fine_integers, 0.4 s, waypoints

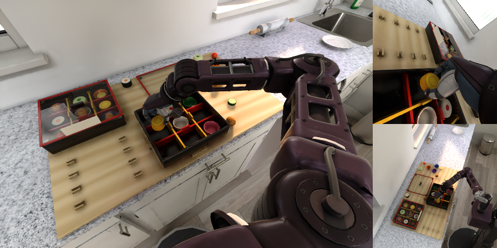R 452 -139 1011, 0 0 -100, 71 70 0, 24, tips 13 13 104, 13 64 105, 5 37 57, -8 34 51, -18 33 47. Base. Camera 116 -42 1423, 53 -32 -79, -52 -85 0
45208,-13881,101116,12143,28944,-62,2444,1267,1330,10425,1309,6418,10543,543,3650,5711,-829,3439,5078,-1804,3326,4653,0,0,0

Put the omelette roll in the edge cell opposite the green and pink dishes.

45150,-13814,100374,11961,29037,-72,974,1367,1830,10425,1309,5916,10443,541,3650,5701,-839,3460,5130,-1780,3327,4657,-3,-17,2
